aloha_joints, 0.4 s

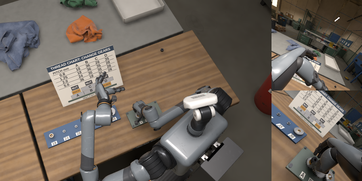R joints 19 29 -71 118 -10 -97 90, 409 -18 940, 0 0 -100, 97 -25 0, 24, tips 16 26 124, 25 67 125, 6 67 125, -14 43 57. L joints 23 61 5 127 -102 58 -103, 486 85 1363, 15 -88 -45, -99 -15 -4, 96, tips 17 13 122, 29 -106 124, 6 -107 125, -18 -107 121. Torso joints 798. Base. Camera -66 464 2581, 32 -31 -89, -69 -72 0
[0.404, 1.065, 0.084, 2.218, -1.787, 1.007, -1.803, 1.00, 0.017, 0.013, 0.122, 0.029, -0.106, 0.124, 0.006, -0.107, 0.125, -0.018, -0.107, 0.121, 0.337, 0.499, -1.234, 2.059, -0.177, -1.686, 1.573, 0.25, 0.016, 0.026, 0.124, 0.025, 0.067, 0.125, 0.006, 0.067, 0.125, -0.014, 0.043, 0.057, 0.798, 0.000, 0.000, 0.000]

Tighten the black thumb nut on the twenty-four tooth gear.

[0.405, 1.065, 0.085, 2.215, -1.784, 1.007, -1.806, 1.00, 0.017, 0.013, 0.122, 0.029, -0.106, 0.124, 0.006, -0.107, 0.125, -0.018, -0.107, 0.121, 0.489, 0.873, -1.291, 2.208, 0.163, -1.039, 0.984, 0.27, 0.017, 0.026, 0.124, 0.025, 0.068, 0.124, 0.006, 0.067, 0.125, -0.013, 0.041, 0.066, 0.797, 0.000, 0.000, 0.000]
